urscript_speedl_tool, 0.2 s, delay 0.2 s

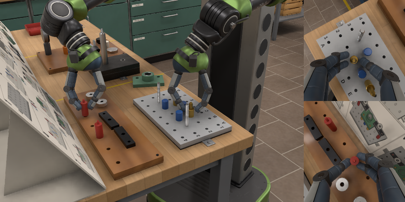R -188 415 750, -2 88 -47, -100 0 3, 10, tips 0 -15 145, 12 14 148, -12 11 146. L 85 423 738, -2 91 -40, -99 3 12, 22, tips 0 20 146, 12 -19 146, -12 -20 147. Base. Camera 468, -2 48 88, 100 3 0

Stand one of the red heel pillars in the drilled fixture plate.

speedl(in_tool([-0.013, -0.075, -0.068, 0.00, 0.00, 0.00]), a=5) # right
rq_move(255) # right
set_thumb([0.000, 0.000, 0.000]) # right
set_index([0.000, 0.000, 0.000]) # right
set_middle([0.000, 0.000, 0.000]) # right
speedl(in_tool([0.060, -0.007, -0.090, -0.05, 0.02, -0.02]), a=5) # left
rq_move(209) # left
set_thumb([0.000, 0.000, 0.000]) # left
set_index([0.000, 0.000, 0.000]) # left
set_middle([0.000, 0.000, 0.000]) # left
set_base([0.000, 0.000, 0.00])
